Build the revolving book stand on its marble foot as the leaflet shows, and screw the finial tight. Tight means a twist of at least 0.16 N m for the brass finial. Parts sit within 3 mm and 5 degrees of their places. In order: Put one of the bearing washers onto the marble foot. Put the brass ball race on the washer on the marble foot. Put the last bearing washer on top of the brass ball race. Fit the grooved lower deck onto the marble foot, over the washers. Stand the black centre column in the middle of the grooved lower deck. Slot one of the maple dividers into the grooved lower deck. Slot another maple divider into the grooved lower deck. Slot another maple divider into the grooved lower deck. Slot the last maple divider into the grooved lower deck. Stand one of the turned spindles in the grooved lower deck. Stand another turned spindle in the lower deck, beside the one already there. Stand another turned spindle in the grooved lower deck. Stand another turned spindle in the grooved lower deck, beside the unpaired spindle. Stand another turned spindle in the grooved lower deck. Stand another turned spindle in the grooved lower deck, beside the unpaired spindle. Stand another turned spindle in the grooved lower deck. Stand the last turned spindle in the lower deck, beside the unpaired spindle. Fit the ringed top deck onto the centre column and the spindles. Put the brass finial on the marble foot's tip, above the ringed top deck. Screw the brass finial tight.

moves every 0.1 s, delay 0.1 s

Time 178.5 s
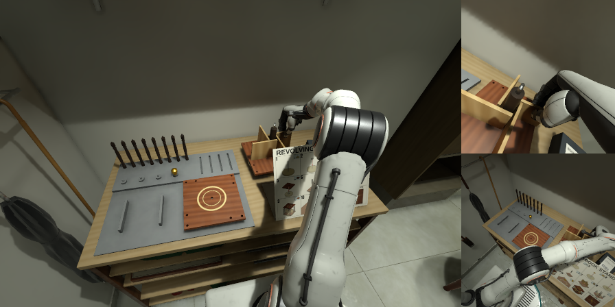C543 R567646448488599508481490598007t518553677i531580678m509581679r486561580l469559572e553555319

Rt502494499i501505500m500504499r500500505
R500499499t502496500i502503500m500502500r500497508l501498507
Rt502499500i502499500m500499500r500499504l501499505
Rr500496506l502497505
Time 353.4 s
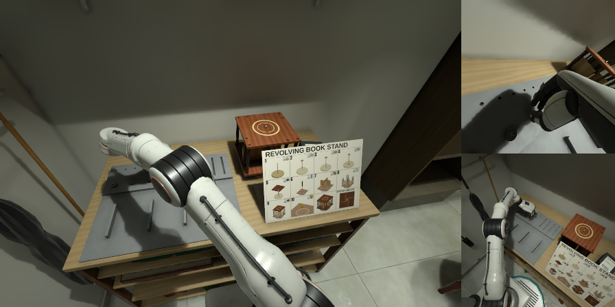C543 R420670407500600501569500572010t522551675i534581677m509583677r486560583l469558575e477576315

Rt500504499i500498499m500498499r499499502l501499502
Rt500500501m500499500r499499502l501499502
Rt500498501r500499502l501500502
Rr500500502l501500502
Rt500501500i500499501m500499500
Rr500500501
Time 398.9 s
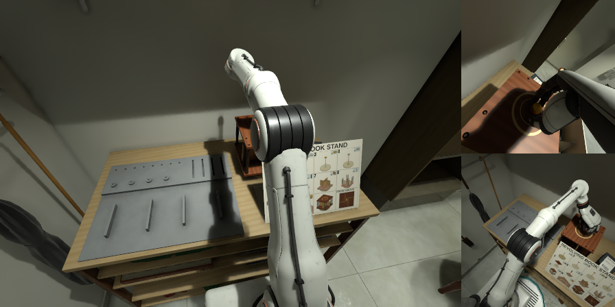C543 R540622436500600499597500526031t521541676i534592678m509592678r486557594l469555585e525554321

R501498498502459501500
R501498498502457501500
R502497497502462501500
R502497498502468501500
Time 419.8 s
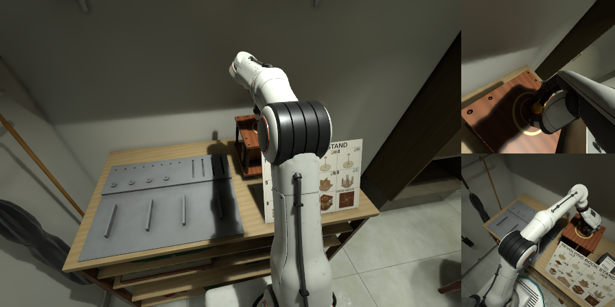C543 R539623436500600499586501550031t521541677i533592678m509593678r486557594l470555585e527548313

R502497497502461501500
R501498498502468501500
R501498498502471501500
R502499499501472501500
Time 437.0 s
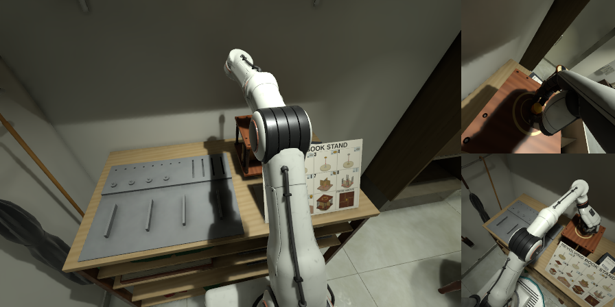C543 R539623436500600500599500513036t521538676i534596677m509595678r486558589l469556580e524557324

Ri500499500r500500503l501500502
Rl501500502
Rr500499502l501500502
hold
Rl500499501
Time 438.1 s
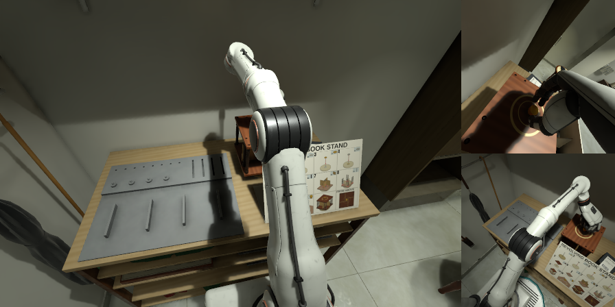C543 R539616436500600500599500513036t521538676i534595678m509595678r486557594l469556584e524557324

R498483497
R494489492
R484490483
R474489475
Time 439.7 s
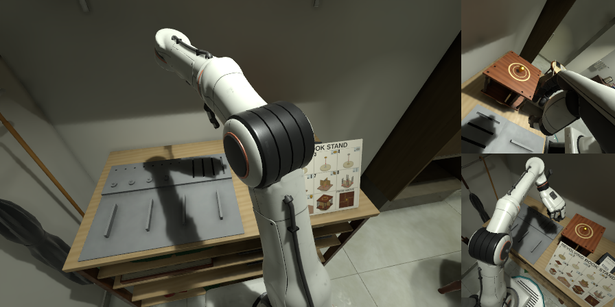C543 R494601400500600501599500513036t521538676i534595678m509595678r486557594l469556584e513544301

hold
hold
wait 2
R502499499
hold
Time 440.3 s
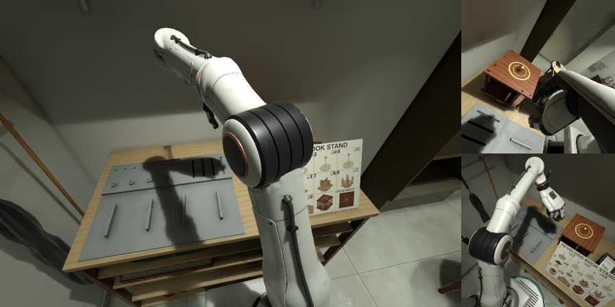C543 R494601400500600500599500513036t521538676i534595678m509595678r486557594l469556584e513544301

R502499499
hold
hold
hold
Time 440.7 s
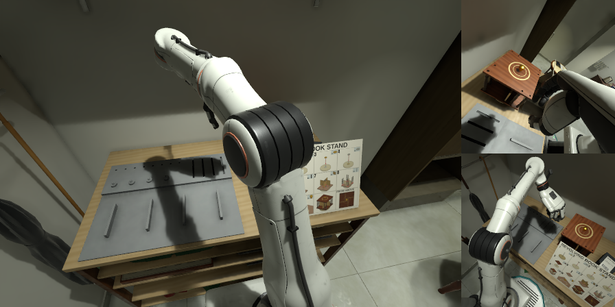C543 R494601400500600500599500513036t521538676i534595678m509595678r486557594l469556584e513544301

hold
hold
hold
hold
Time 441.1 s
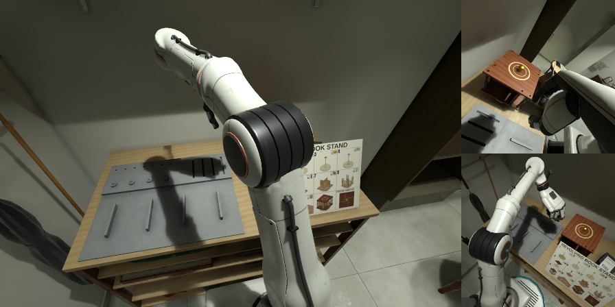C543 R494601400500600500599500513036t521538676i534595678m509595678r486557594l469556584e513544301

done
